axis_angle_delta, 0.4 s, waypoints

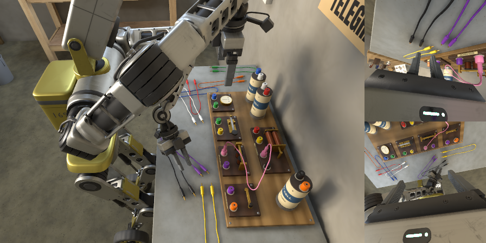R 425 -42 449, 0 0 -100, 0 -100 0, 110. L 306 -133 86, 37 -55 -75, 83 55 1, 24. Base. Camera 291 -582 845, 1 66 -75, 100 -4 -2

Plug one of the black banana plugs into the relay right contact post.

right position: 0.0 0.0 0.0
left position: 0.0 -1.7 -2.9; rotation: -0.38 -0.23 -0.90 7.8
